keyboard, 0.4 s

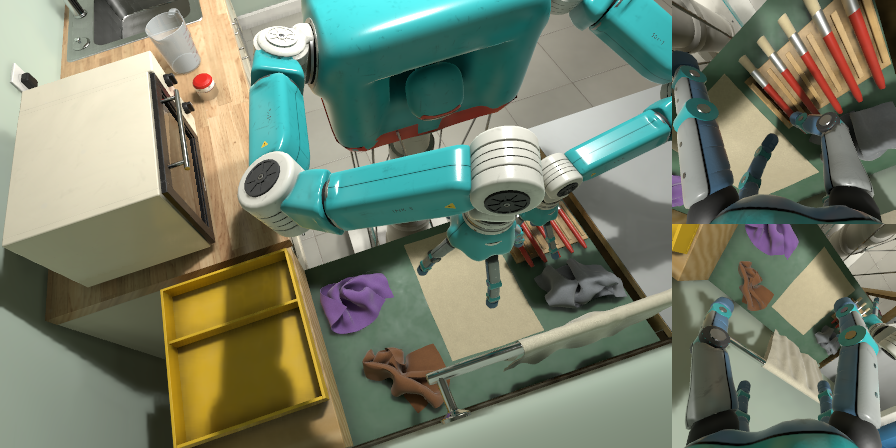R 121 565 233, 0 100 0, 97 0 25, 126, tips 0 -73 123, 72 0 123, 0 72 123, -72 0 123. L 343 926 451, 1 100 0, 91 0 41, 23, tips 0 18 123, 96 0 109, 0 -18 123, -96 0 109. Base. Camera 1773, -12 88 46, 99 14 0

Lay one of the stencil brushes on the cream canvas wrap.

L> a4 f16 w7 e7
